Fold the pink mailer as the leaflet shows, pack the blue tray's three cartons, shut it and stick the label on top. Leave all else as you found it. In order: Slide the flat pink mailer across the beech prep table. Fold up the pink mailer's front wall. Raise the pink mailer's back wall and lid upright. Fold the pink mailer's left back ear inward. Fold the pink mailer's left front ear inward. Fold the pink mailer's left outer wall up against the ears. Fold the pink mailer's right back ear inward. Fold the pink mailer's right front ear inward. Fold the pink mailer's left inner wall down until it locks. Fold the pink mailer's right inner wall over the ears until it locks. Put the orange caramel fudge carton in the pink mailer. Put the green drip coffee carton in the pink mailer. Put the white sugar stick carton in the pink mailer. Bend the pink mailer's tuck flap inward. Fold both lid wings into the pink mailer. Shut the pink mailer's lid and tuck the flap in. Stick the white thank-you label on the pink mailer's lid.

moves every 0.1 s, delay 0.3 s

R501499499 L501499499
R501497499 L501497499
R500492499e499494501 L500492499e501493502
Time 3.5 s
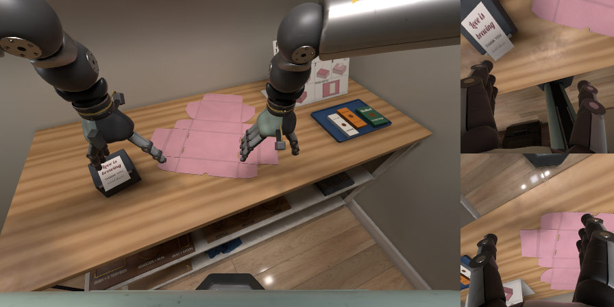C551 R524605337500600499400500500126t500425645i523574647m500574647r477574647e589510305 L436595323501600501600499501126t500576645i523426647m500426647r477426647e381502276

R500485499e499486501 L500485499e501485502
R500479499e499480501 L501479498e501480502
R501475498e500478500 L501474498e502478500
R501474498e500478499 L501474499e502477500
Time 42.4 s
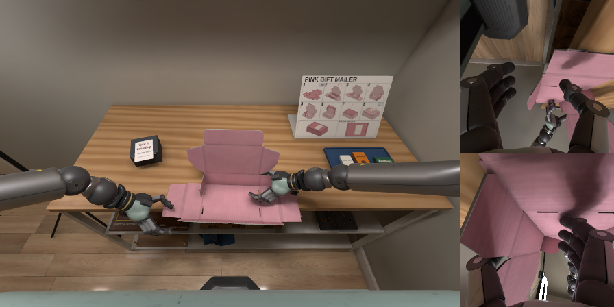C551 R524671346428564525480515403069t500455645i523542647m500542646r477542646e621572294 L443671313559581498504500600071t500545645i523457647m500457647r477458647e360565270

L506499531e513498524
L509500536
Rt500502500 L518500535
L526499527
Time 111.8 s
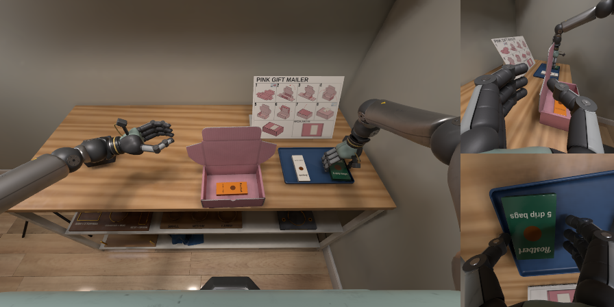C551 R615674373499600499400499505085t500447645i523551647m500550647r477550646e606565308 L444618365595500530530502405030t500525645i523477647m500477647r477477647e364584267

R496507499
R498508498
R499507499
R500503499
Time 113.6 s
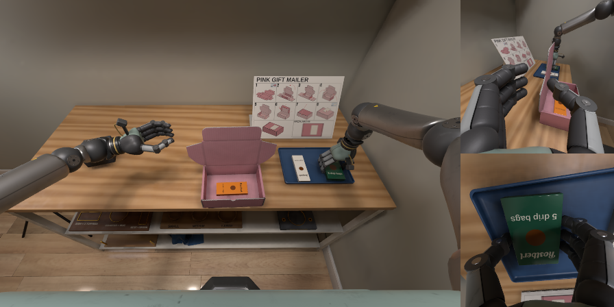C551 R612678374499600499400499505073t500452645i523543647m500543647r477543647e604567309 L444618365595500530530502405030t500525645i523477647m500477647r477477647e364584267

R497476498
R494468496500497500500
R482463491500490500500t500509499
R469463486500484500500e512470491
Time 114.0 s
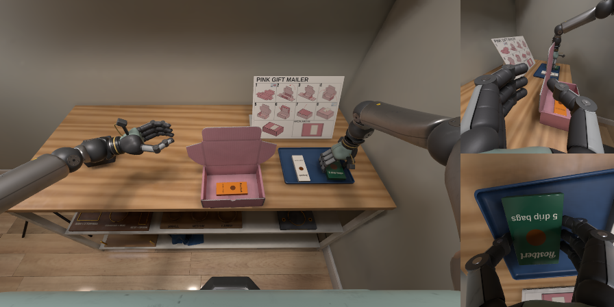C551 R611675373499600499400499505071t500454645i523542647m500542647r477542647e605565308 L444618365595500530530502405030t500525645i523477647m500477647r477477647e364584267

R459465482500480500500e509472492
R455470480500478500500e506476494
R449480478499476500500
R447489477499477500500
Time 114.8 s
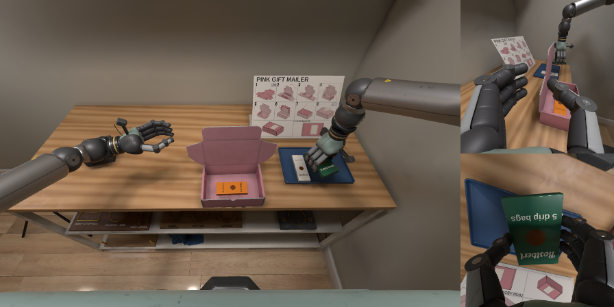C551 R583651362500600500409500459070t500454645i523542647m500541647r477541647e614545303 L444618365596500530530502405030t500525645i523477647m500477647r477477647e364584267

R444499477500477501500
R444499478499477501500
R443499485500477500500
R442500492500477500500
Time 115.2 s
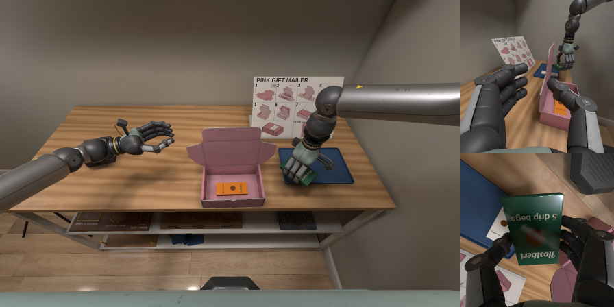C551 R559652351501600500429500429070t500454645i523542647m500541647r477541647e607544308 L444619365595500530530502405030t500525645i523477647m500477647r477477647e364585267

R441501499500476500500e448501522
R440502502500476500500e445499519
R440502503500477501500e443502515
R442501503500478501500e444504511
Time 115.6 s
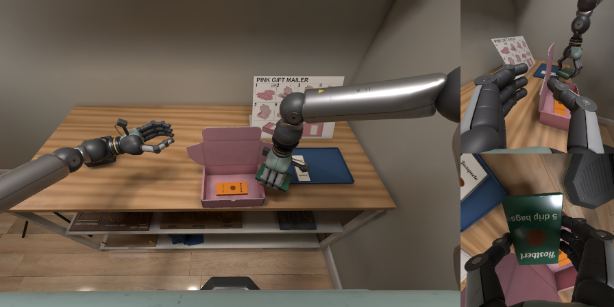C551 R534652345500600500457500410070t500454645i523542647m500541647r477541647e592544316 L444619365595500530530502405030t500525645i523477647m500477647r477477647e364584267

R454500502500482500500e454501506
R468500501501487500500
R485499500501493501500
hold
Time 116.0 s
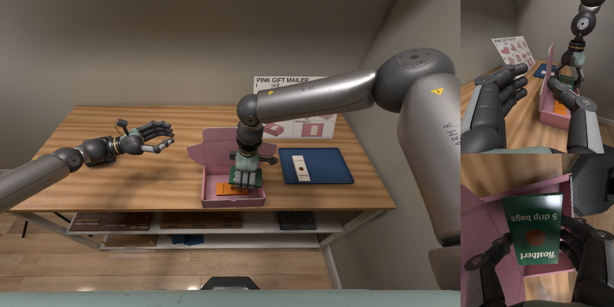C551 R508653346500600499491499400070t500454645i523542647m500541647r477541647e569544322 L444619365595500530530502405030t500525645i523477647m500477647r477477647e365585267

R502500499
hold
R501500499
R501507500
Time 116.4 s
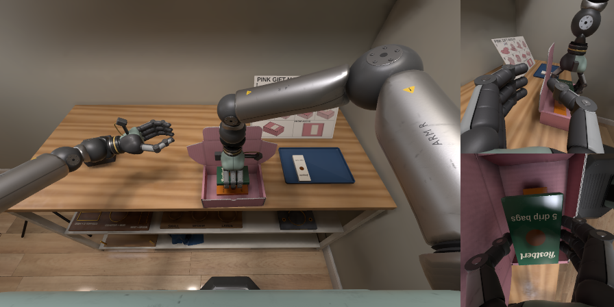C551 R499652346500600500504500400070t500454645i523542647m500541647r477541647e560543323 L445618365595500530530502405030t500525645i523477647m500477647r477477647e365584267

R501516501
R501528501
R502535502
R501535501
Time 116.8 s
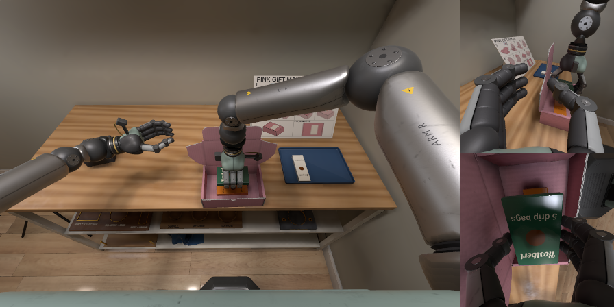C551 R499654346500600500504500400070t500454645i523542647m500541647r477541647e560544323 L444618365595500530530502405030t500525645i523477647m500477647r477477647e365584267

R501527500
R501517498
R501509498t500507500i500497500m500497500r500496500
R501504499t500502500i500499500m500499500r500499500
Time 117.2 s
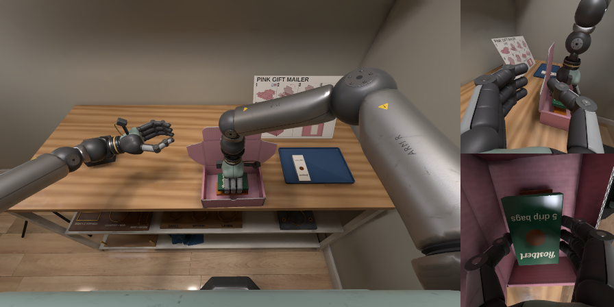C551 R499668347500600500504500400070t500454645i523542647m500541647r477541647e557554324 L444618365595500530530502405030t500525645i523477647m500477647r477477647e365584267

Rt500499500i500501500m500501500r500501500
hold
Rt500499500i500501500m500501500r500501500
Ri500501500m500501500r500501500
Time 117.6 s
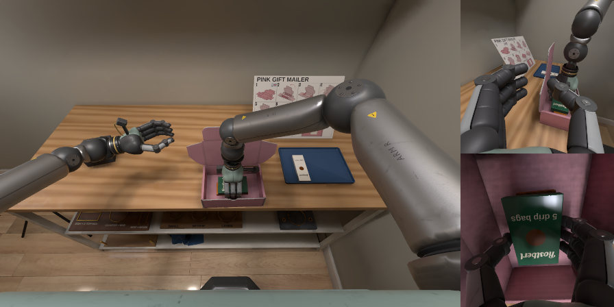C551 R499673347500600500504500400071t500453645i523542647m500542647r477542647e556557324 L444618365595500530530502405030t500525645i523477647m500477647r477477647e365584267

Rt500497500i500503500m500503500r500503500
Rt500495500i500506500m500506500r500507500
Rr500506500
Rt500499500
R501497499
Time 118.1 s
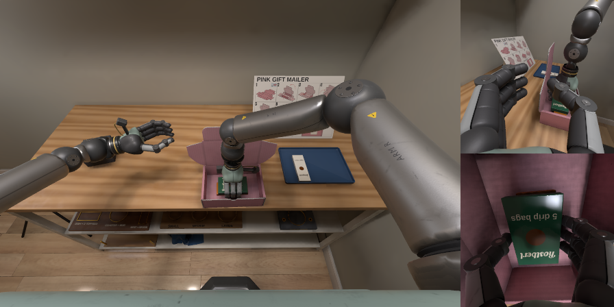C551 R499673347500600500504500400075t500451645i523544647m500544647r477544647e556557324 L444618365595500530530502405030t500525645i523477647m500477647r477477647e365584267

R501486498
R502473498500501500500
R508462497500504500500
R518458495500509500500t500504500i500499500m500499500r500499500e520472498
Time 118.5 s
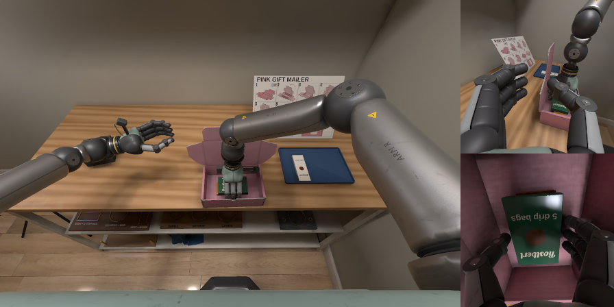C551 R499673347500600500504500400083t500448645i523549647m500549647r477549647e556557324 L444618365595500530530502405030t500525645i523477647m500477647r477477647e365584267

R536467494500517500500t500507500i500496500m500496500r500496500
R552480494499525500500
R560488494499530500500i500496500m500496500r500496500
R562489496500532501500i500496500m500496500r500496500
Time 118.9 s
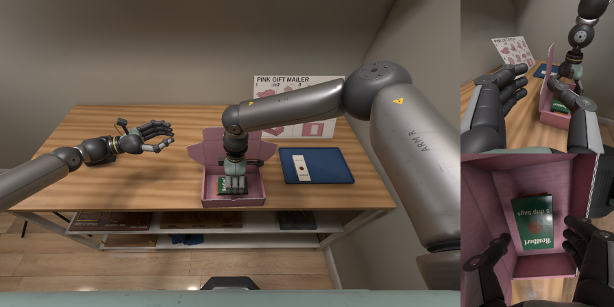C551 R503658346500600500497500400082t500449645i523549647m500549647r477549647e563547323 L444618365595500530530502405030t500525645i523477647m500477647r477477647e365584267

R560492501500532500500e549498483
R556495508500532500500t500502500e540498483
R550500522500531500500t500502500i500498500m500498500r500498500
R545505536499531500500t500501500i500499500m500499500r500499500
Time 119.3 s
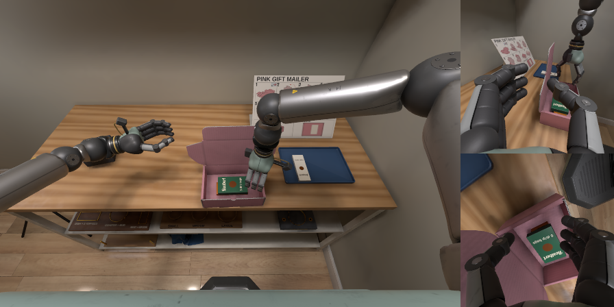C551 R526651345500600500457500410072t500454645i523544647m500544647r477545647e586544318 L444618365595500530530502405030t500525645i523477647m500477647r477477647e364584267

R541507543499531500500t500502500i500499500r500499500
R542509544500531500500t500501500
R546513536501531500500
R548517527501530500500
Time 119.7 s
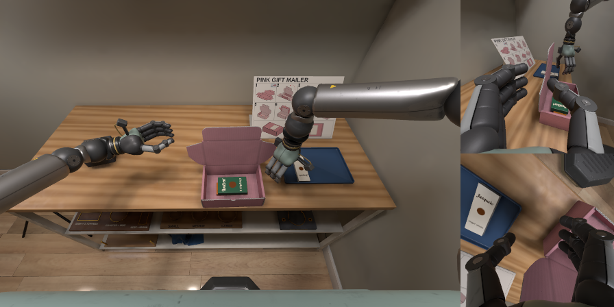C551 R548652355499600499420499440068t500456645i523542647m500542647r477542647e599546313 L444619365595500530530502405030t500525645i523477647m500477647r477477647e364584267

R541516516501524500500
R531513510501518499500
R516507504501510499500
hold
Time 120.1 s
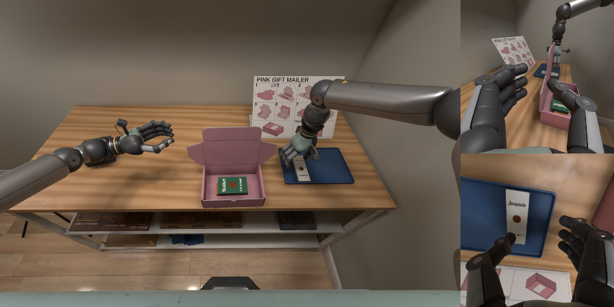C551 R567658370499600499402499482068t500456645i523542647m500542647r477542647e600553312 L444619365595500530530502405030t500525645i523477647m500477647r477477647e364584267

R500499499
hold
R501501499
R502511499e493503503
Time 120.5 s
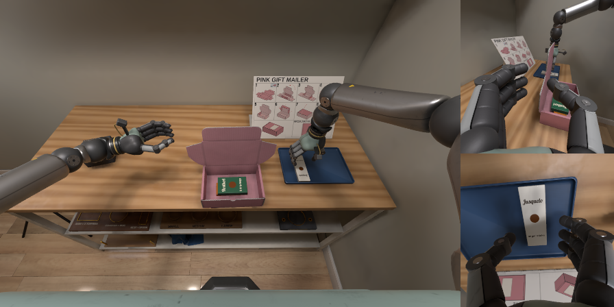C551 R575662373499600500400499500068t500456645i523542647m500542647r477542647e601556312 L444619365595500530530502405030t500525645i523477647m500477647r477477647e364584267

R503523498500499500500e491512505
R503530498e490519504
R502530499e489520504
R502524499
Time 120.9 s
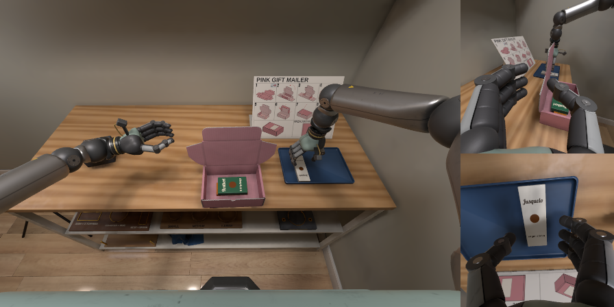C551 R575664374500600500400500499068t500456645i523542647m500542647r477542647e600557312 L444619365595500530530502405030t500525645i523477647m500477647r477477647e364584267

R501515499t500502500i500498500m500499500r500498500
R500506499t500505500i500495500m500495500r500495500
Rt500508500i500492500m500492500r500492500
Rt500511500i500489500m500489500r500490500
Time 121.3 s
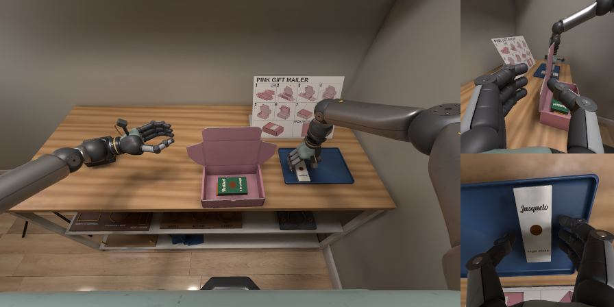C551 R576676373500600499400500498068t500456645i523542647m500542647r477542647e597564313 L444619365595500530530502405030t500525645i523477647m500477647r477477647e364584267

Rt500512500i500488500m500488500r500489500
Rt500512500i500488500m500488500r500488500
Rt500502499i500499499m500499499r500499499
Rt500505498i500498499m500499499r500499499
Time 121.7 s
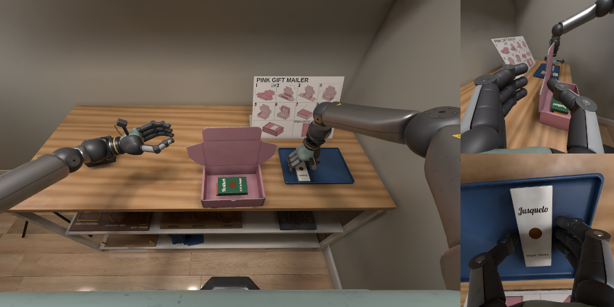C551 R576678374499600500400499498055t500463645i523535647m500535647r477535647e596565314 L444619365595500530530502405030t500525645i523477647m500477647r477477647e365584267

Rt500509498i500497499m500498499r500498499
Rt500509498i500496499r500496499
Rt500509498i500495499m500495499r500495499
R501494499i500494499
R500486498
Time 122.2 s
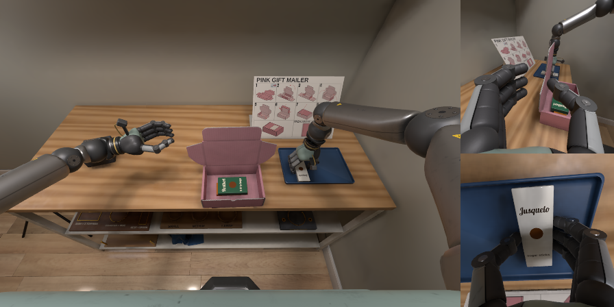C551 R576678374499600500400499498046t500467645i523531647m500531647r477531647e596565314 L444619365595500530530502405030t500525645i523477647m500477647r477477647e364584267

R499475498500499500500
R497467496500496500500
R490460490500489500500
R481458483500481500500
R472462476500475500500
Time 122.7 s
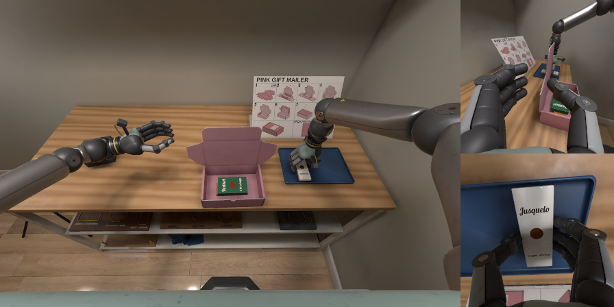C551 R576673373500600500400500498045t500468645i523531647m500531647r477531647e598562313 L444619365595500530530502405030t500525645i523477647m500477647r477477647e364584267

R467471470499473500500e502476498
R461483465499472500500
R456493463499471500500
R455499462499472500500
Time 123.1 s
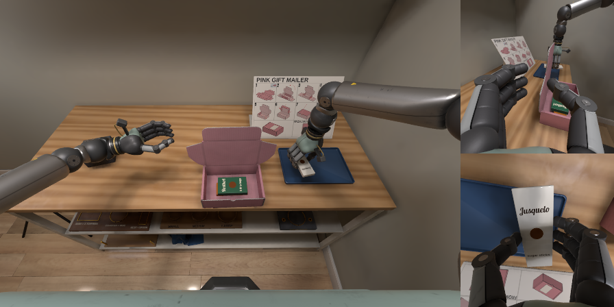C551 R568656367500600501404500472045t500468645i523531647m500531646r477531647e604551310 L444619365595500530530502405030t500525645i523477647m500477647r477477647e364584267

R453498465500472500500
R450499476500472500500e472496515
R447500488500471500500e460495519
R442502496499471500500
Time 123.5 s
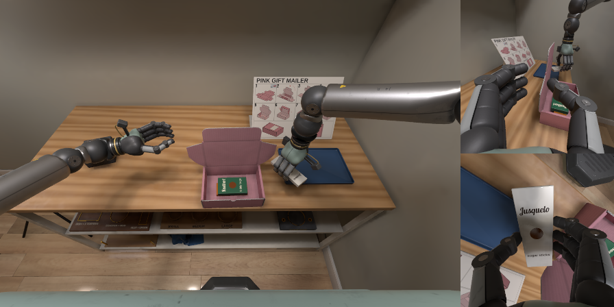C551 R550652352500600500424500435045t500468645i523531647m500531646r477531647e602546311 L444619365595500530530502405030t500525645i523477647m500477647r477477647e365585267

R441502502499472500500
R441502503500472500500
R444501503500473501500
R456501502500478501500e455499506
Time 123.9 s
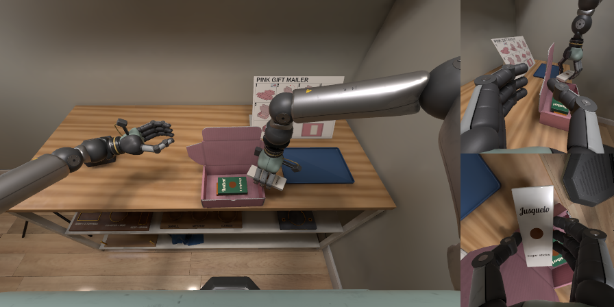C551 R527652345501600500458500409045t500468645i523531647m500531646r477531647e586544318 L444618365595500530530502405030t500525645i523477647m500477647r477477647e365584267

R469500501501484500500
R485499500501492500500
hold
R502500499500500501500
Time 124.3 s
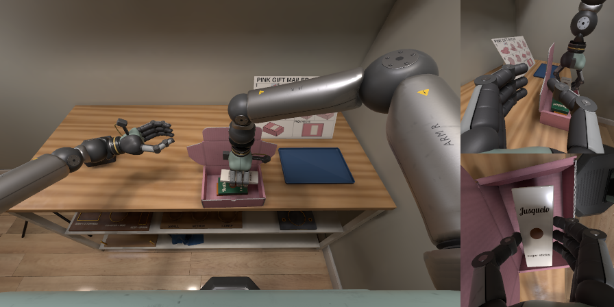C551 R504653346500600499496499400045t500468645i523531647m500531646r477531647e565544323 L444619365595500530530502405030t500525645i523477647m500477647r477477647e365584267

hold
R501501499
R500510501
R500521502
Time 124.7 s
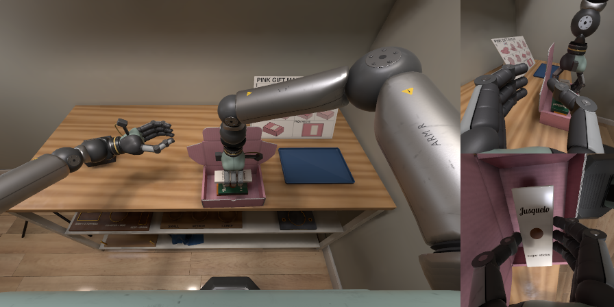C551 R499653346500600500503500400045t500468645i523531647m500531646r477531647e560544323 L444619365595500530530502405030t500525645i523477647m500477647r477477647e365584267

R502530502
R502532501
R501525500
R501514499t500507499i500496500m500497500r500496500
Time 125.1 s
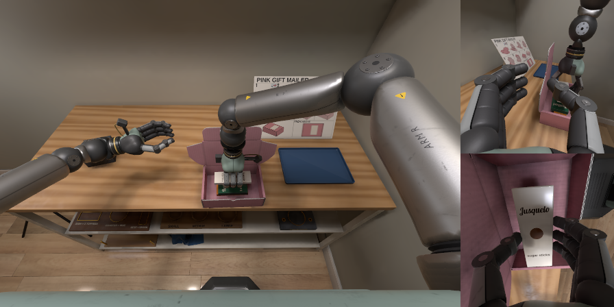C551 R499658347500600500503500400045t500468645i523531647m500531646r477531647e559547324 L444619365595500530530502405030t500525645i523477647m500477647r477477647e365584267

R501506499t500502500i500499500m500499500r500499500
R501501498t500499500i500501500m500501500r500501500
hold
Rt500499500i500501500m500501500r500501500
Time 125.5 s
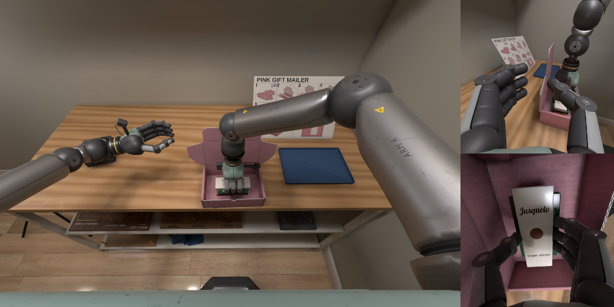C551 R499669347500600500503500400046t500468645i523531647m500531647r477531647e557555324 L444619365595500530530502405030t500525645i523477647m500477647r477477647e365584267

Ri500501500m500501500r500501500
Rt500497500i500503500m500503500r500503500
Rt500495500i500504500m500504500r500505500
Rt500496500i500504500m500504500
hold
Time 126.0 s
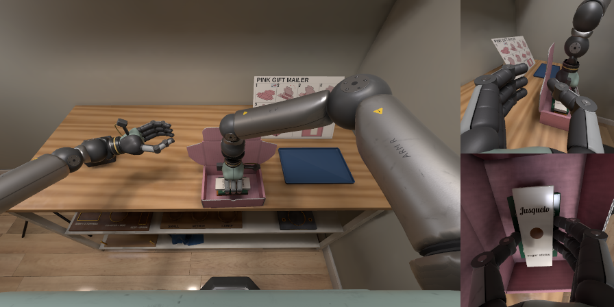C551 R499669347500600500503500400049t500465645i523533647m500533647r477532647e557555324 L444619365595500530530502405030t500525645i523477647m500477647r477477647e365584267

R501497499 L503499499500501500500t500498500i500502500m500502500r500503500
R501488498 L512499500500504500500t500497499i500501499r500502499
R502477497500501500500 L523498500499508500500t500494498i500503499m500503499r500503499
R508468496499506501500 L538498502499514500500t500499500i500499500m500501500r500501500
